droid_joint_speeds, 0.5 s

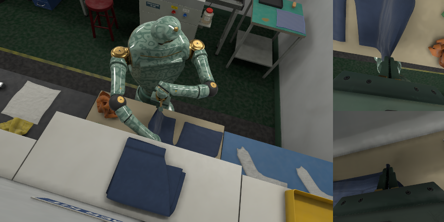R joints 102 15 -119 61 -153 71 -100, 761 -219 84, 70 -38 -61, -48 -88 0, 4. L joints 100 4 -79 102 134 -121 111, 383 -62 176, -4 -6 -100, -48 -87 7, 3. Torso joints 254. Base. Camera 911 -245 1198, -42 20 -89, 24 97 10

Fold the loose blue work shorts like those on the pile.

[0.00, -0.01, 0.00, -0.01, -0.01, 0.00, 0.01, 0.98, 0.01, 0.06, 0.03, 0.03, 0.03, 0.00, -0.03, 0.96, 0.000, 0.000, 0.000, 0.000]
